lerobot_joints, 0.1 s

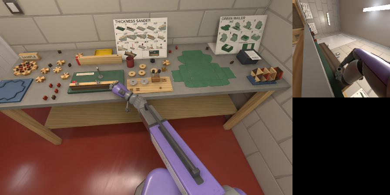R joints -43 70 125 127 -43 -161, 519 615 44, 49 77 -41, -27 58 77, 0, tips 16 33 122, 16 61 122, 7 34 78, -8 30 71, -17 31 63. Torso joints 597. Base. Camera 26 197 729, 57 20 -80, 33 -94 0
{"j1.pos": -43.4, "j2.pos": 69.9, "j3.pos": 125.1, "j4.pos": 127.4, "j5.pos": -42.9, "j6.pos": -161.0, "grip.pos": 0, "thumb_x.pos": 15.9, "thumb_y.pos": 32.8, "thumb_z.pos": 122.0, "index_x.pos": 16.0, "index_y.pos": 61.1, "index_z.pos": 122.1, "middle_x.pos": 6.7, "middle_y.pos": 33.6, "middle_z.pos": 77.9, "ring_x.pos": -8.1, "ring_y.pos": 29.6, "ring_z.pos": 70.5, "little_x.pos": -17.4, "little_y.pos": 31.2, "little_z.pos": 62.9, "t1.pos": 597.2, "forward.pos": 0.0, "left.pos": 0.0, "turn_left.pos": 0.0}

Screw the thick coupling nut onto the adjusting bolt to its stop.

{"j1.pos": -43.5, "j2.pos": 69.9, "j3.pos": 125.7, "j4.pos": 127.4, "j5.pos": -42.9, "j6.pos": -161.0, "grip.pos": 0, "thumb_x.pos": 15.8, "thumb_y.pos": 31.7, "thumb_z.pos": 122.0, "index_x.pos": 15.9, "index_y.pos": 62.1, "index_z.pos": 122.0, "middle_x.pos": 6.7, "middle_y.pos": 34.4, "middle_z.pos": 80.1, "ring_x.pos": -8.1, "ring_y.pos": 29.6, "ring_z.pos": 71.5, "little_x.pos": -17.4, "little_y.pos": 31.2, "little_z.pos": 63.9, "t1.pos": 597.1, "forward.pos": 0.0, "left.pos": 0.0, "turn_left.pos": 0.0}
